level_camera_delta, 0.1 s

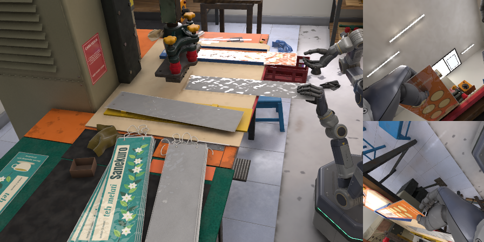R 534 801 1535, -98 -9 15, -9 100 1, 14, tips 16 32 124, 21 61 125, 4 61 125, -13 62 121, -28 64 109. L 436 819 1272, -88 -25 40, -30 95 -6, 0, tips 15 -41 124, 22 -53 125, 5 -52 124, -13 -49 121, -28 -51 109. Base. Camera 1580, -5 59 80, 100 9 0

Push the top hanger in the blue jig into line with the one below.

R478495506500502500499t500500500i500500500m500500500r500500500 L500500500500500500501t497488495i498509497m500502499r501502499l500500500 B500500500
